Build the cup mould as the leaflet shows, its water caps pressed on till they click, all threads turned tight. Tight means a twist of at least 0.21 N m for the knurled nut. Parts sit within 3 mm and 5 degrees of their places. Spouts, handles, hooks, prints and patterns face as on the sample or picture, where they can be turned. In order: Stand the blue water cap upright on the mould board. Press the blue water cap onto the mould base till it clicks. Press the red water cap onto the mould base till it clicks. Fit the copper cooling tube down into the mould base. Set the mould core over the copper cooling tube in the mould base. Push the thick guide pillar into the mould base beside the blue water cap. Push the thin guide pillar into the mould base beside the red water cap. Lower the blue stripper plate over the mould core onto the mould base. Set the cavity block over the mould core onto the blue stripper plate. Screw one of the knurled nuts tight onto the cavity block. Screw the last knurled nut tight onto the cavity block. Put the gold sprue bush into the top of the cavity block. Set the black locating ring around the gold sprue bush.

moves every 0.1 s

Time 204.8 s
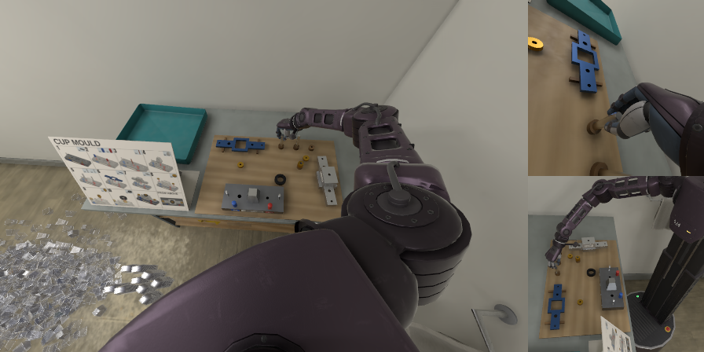C562 R521656386500600500428500569010t513526605i520549606m506549605r492534551l482533546e563574323 E472562

R499493499m499496499r500501498
R499487498t501508498i499495498m499496498
R498482497l500501499e508482503
R497479494r500501499
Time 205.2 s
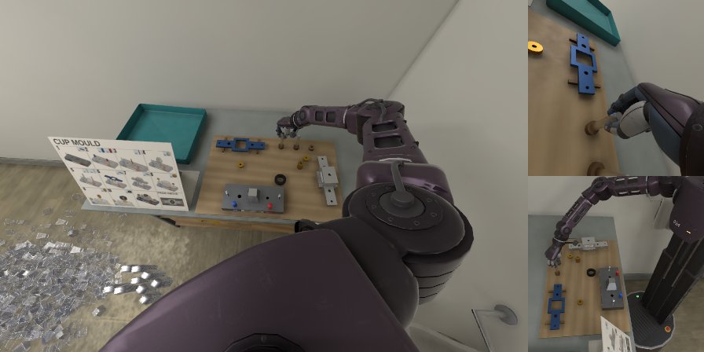C562 R520653386500600500428500569009t513527605i520549605m505548605r492534549l482534544e564571323 E472562

R492476488t501509497l500501499
R486474479
R479475469r499501499l500500499
R475476461499500500500
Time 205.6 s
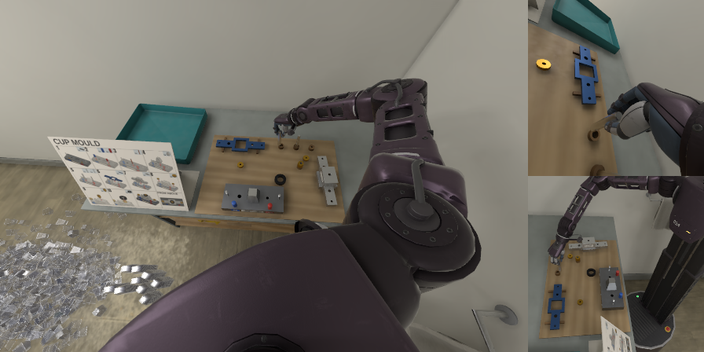C562 R516644379500600500428500569009t513527604i520549605m505548605r492535548l482535544e568559324 E472562

R471477457
R471478456
R470481455
R469483454
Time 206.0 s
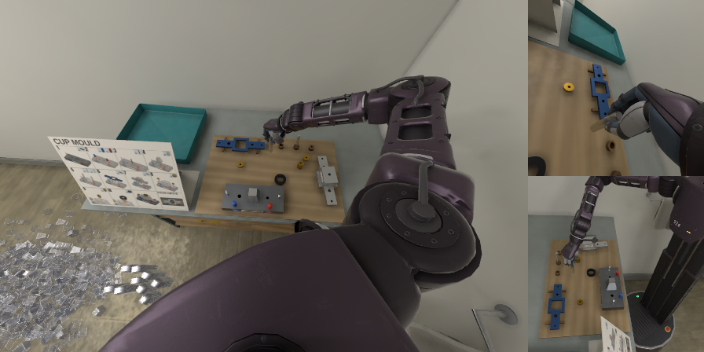C562 R506636365501600500428501569009t513527604i520549605m505548605r491536548l482535543e574558322 E472562

R468486454
R468488454
R467491453
R467494452e481511508
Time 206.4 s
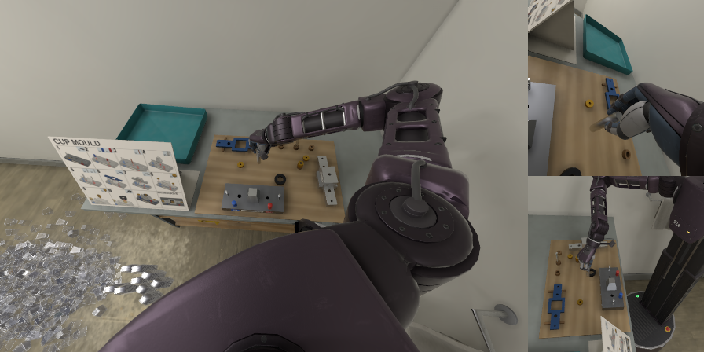C562 R494631347500600500428501570009t513527604i520549605m505548605r491536548l482535543e572561322 E472562

R467500452e475516509
R468505453e471519509
R470514456500500500500e468526506
R473521460e468529503
